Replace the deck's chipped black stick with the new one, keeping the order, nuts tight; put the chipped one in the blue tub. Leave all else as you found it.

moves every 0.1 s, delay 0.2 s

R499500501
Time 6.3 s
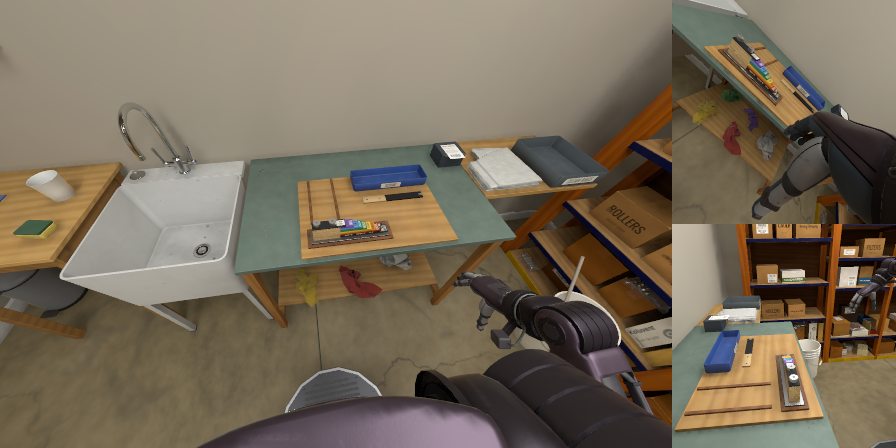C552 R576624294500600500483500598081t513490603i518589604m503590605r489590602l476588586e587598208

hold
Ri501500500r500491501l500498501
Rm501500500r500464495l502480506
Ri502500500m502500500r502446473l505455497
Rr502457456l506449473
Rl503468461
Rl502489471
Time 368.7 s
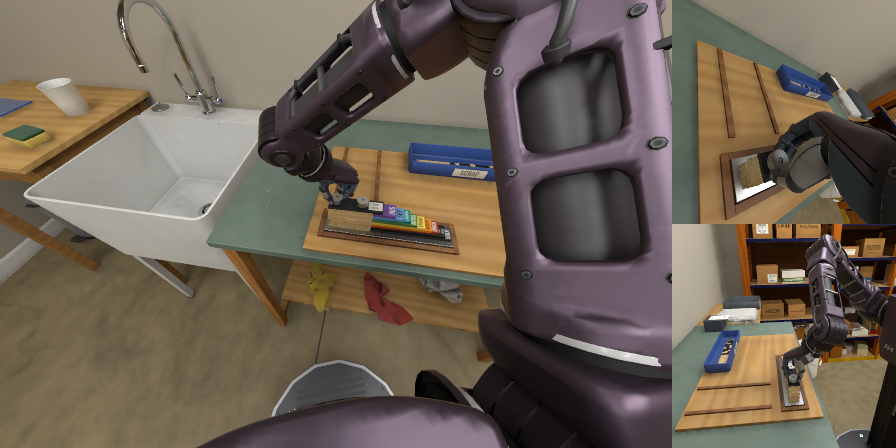C552 R502583338501600500584499554018t510524604i520554605m505555605r492536547l482535542e533500304

hold
hold
Rt505514496i499494498m500495498
R500497499t501503500i500498500m500499500
R500487498t500498500i500502500m500502500e501492493
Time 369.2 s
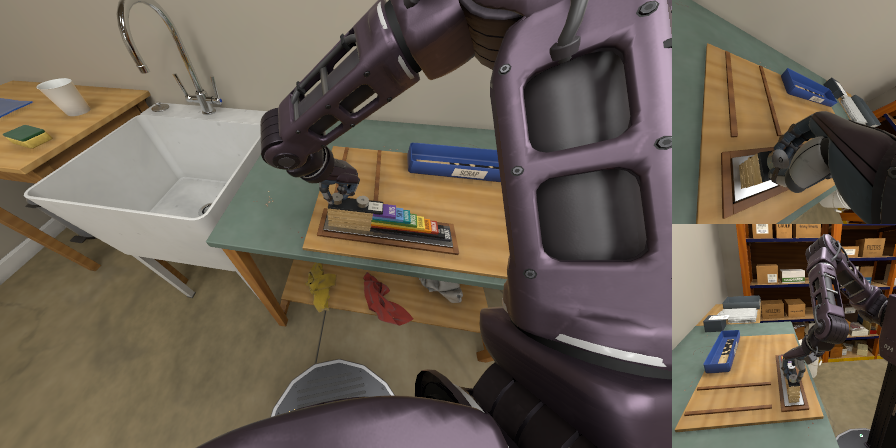C552 R502583338501600500580499560018t511523604i520554605m505554605r492536547l482535542e534500304

R499476497t500497500i500504500m500503500e500483485
R496468493t500494500i500507500m500507500r500500501l500500501e500480482
R493466488t501483500i500518500m500518500r500498503l500499503e497478478
R488463482t501483500i500517500m500517500r500498505l501497503e493476472
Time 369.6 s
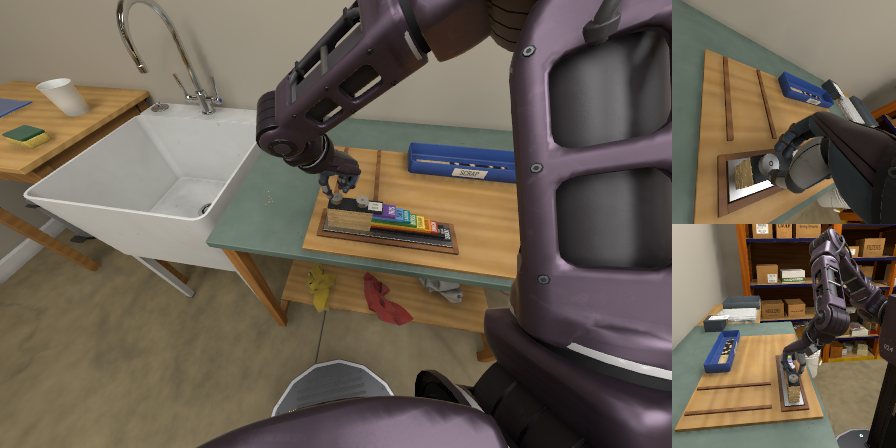C552 R502575337500600500580500560026t511520604i520558605m505558605r492536547l482535543e534494299

R485462477t501487500r500499504l500499503e493478471
R486467478t501494500i500505500m500505500e493482475
R489477483r500500502l500500502e493486479
R494488490e495492487
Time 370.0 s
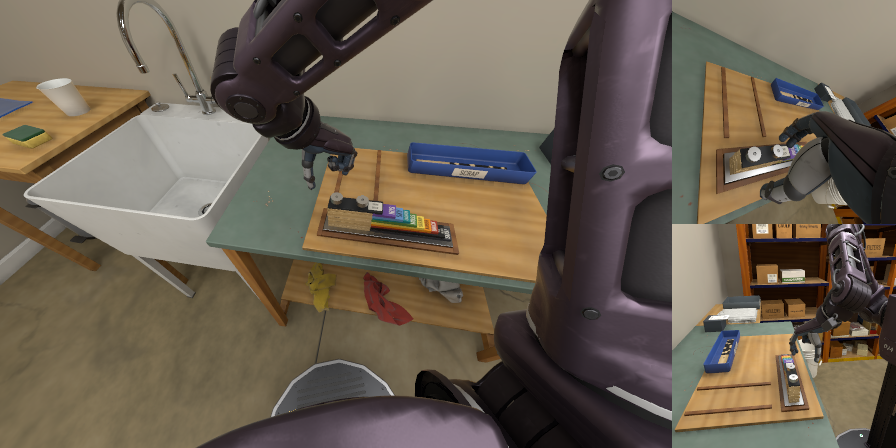C552 R497559329500600500580500560059t512503605i520575605m505575605r492534552l482533546e532485288

R498496497r500500502
Rr500500502l500500501
Rl500500501
Rl500500501
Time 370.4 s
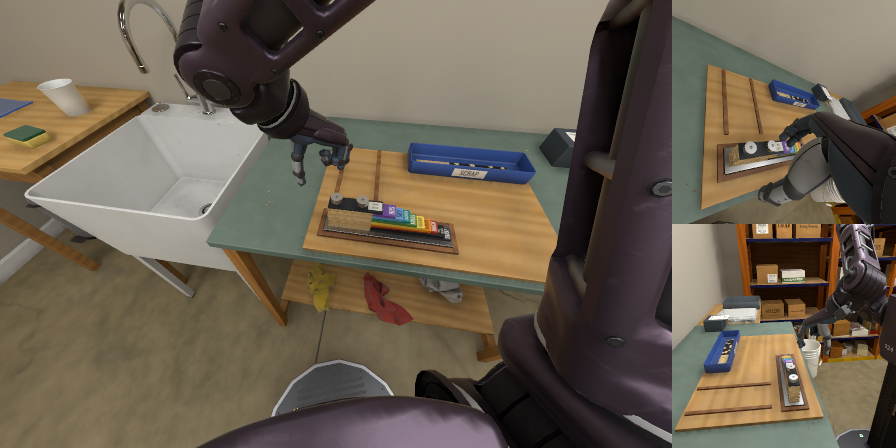C552 R495556327500600500580500560060t512503605i520575606m505575605r492534554l482533548e530483284

R499500499l500500501
Rl501500501
hold
hold
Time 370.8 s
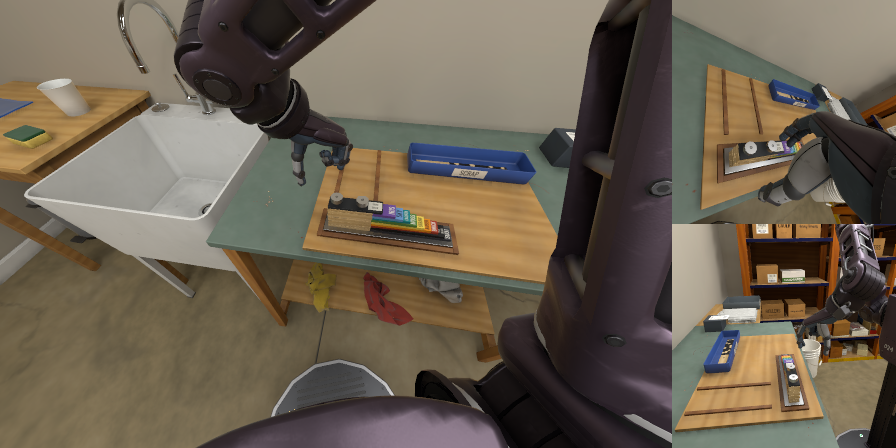C552 R495556327500600500580500560060t512503605i520575606m505575605r492534555l482533549e530483285

Rl500500501
hold
hold
hold
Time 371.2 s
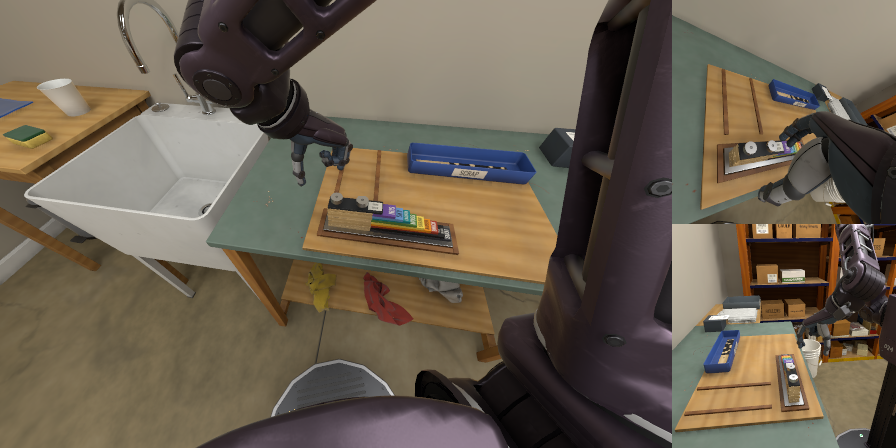C552 R495556327500600500580500560060t512503605i520575606m505575605r492534555l482533550e530483285

done
